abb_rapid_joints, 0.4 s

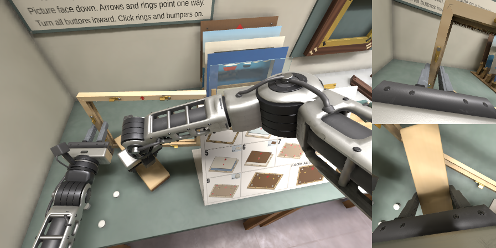R joints 77 -13 -112 77 -111 61 53, 363 165 38, 18 16 -97, 73 -69 2, 71. L joints -27 4 9 115 -3 1 11, 427 305 123, 99 11 1, 11 -99 0, 21. Torso joints 484. Base. Head 5 50. Camera 116 6 533, 64 6 -77, 9 -100 0
T_ROB_R: MoveAbsJ [77.3,-13.2,-112.3,77.3,-111.5,60.8,53.2], vmax, fine, tool0;
T_ROB_R: g_MoveTo 71.4;
T_ROB_L: MoveAbsJ [-26.5,4.1,9.3,115.2,-3.2,1.2,11.1], vmax, fine, tool0;
T_ROB_L: g_MoveTo 21.3;
Set_torso [484.1];
Set_base [0.0,0.0,0.0];
Set_head [5.0,49.9];

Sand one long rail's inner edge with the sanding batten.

T_ROB_R: MoveAbsJ [75.6,-18.0,-110.8,65.5,-107.4,60.8,44.7], vmax, fine, tool0;
T_ROB_R: g_MoveTo 61.4;
T_ROB_L: MoveAbsJ [-26.5,4.1,9.1,115.1,-3.2,1.1,11.2], vmax, fine, tool0;
T_ROB_L: g_MoveTo 0.0;
